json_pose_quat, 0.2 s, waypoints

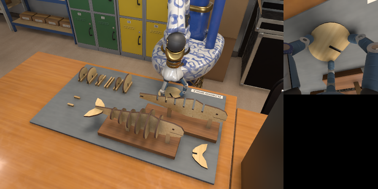R 357 126 30, 1 0 -100, 61 79 1, 82, tips 0 -49 146, 44 24 146, -41 25 147. Base. Camera 1045 424 686, -62 -41 -67, -55 84 -1
{"arm": {"position": [0.357, 0.126, 0.030], "rotation": [0.004, 0.323, 0.946, 0.002], "gripper": 0.082, "thumb": [0.000, -0.049, 0.146], "index": [0.044, 0.024, 0.146], "middle": [-0.041, 0.025, 0.147]}, "base": [0.000, 0.000, 0.000]}

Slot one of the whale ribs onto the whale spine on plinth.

{"arm": {"position": [0.355, 0.111, 0.028], "rotation": [0.004, 0.440, 0.898, 0.001], "gripper": 0.067, "thumb": [0.000, -0.044, 0.146], "index": [0.032, 0.018, 0.145], "middle": [-0.030, 0.018, 0.145]}}
